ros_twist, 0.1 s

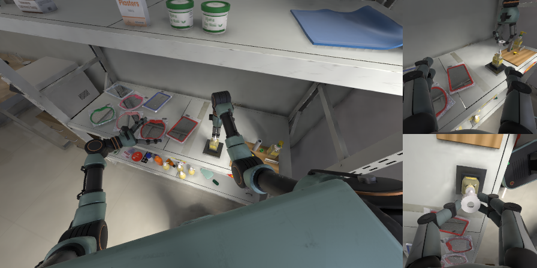R 561 -220 204, 0 0 -100, -92 38 0, 26, tips 0 -22 145, 12 21 146, -12 21 146. L 599 122 281, 42 -87 -25, -91 -40 -14, 126, tips 0 75 145, 12 -74 147, -12 -74 147. Base. Camera 125 -18 833, 57 -15 -81, -25 -97 0

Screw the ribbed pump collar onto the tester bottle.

right_twist: {linear: {x: 0.001, y: 0.001, z: -0.050}, angular: {x: -0.03, y: 0.06, z: 0.00}}
right_gripper: {position: 0.011}
right_thumb: {thumb_x: 0.000, thumb_y: 0.000, thumb_z: 0.000}
right_index: {index_x: 0.000, index_y: 0.000, index_z: 0.000}
right_middle: {middle_x: 0.000, middle_y: 0.000, middle_z: 0.000}
left_twist: {linear: {x: 0.000, y: 0.000, z: 0.000}, angular: {x: 0.00, y: 0.00, z: 0.00}}
left_gripper: {position: 0.126}
left_thumb: {thumb_x: 0.000, thumb_y: 0.000, thumb_z: 0.000}
left_index: {index_x: 0.000, index_y: 0.000, index_z: 0.000}
left_middle: {middle_x: 0.000, middle_y: 0.000, middle_z: 0.000}
cmd_vel: {linear: {x: 0.000, y: 0.000}, angular: {z: 0.00}}
